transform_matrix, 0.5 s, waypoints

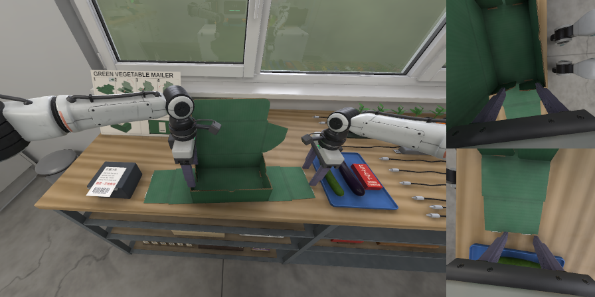R 531 -342 12, 0 -1 -100, 100 -3 0, 70. L 483 102 93, -1 0 -100, -100 -2 1, 83. Base. Head 0 45. Camera 149 -1 538, 71 0 -71, 0 -100 0
right matrix: 0.032 0.999 0.002 0.531 0.999 -0.032 -0.009 -0.342 -0.009 0.002 -1.000 0.012; gripper: 0.070
left matrix: 0.020 -1.000 -0.010 0.483 -1.000 -0.020 -0.001 0.102 0.001 0.010 -1.000 0.093; gripper: 0.083
base: 0.000 0.000 0.000
head: -0.001 0.787

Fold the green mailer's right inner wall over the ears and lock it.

right matrix: -0.061 0.988 -0.141 0.533 0.998 0.065 0.023 -0.336 0.032 -0.139 -0.990 0.019
left matrix: 0.021 -1.000 -0.017 0.483 -1.000 -0.021 0.002 0.103 -0.003 0.017 -1.000 0.081
head: 0.001 0.787
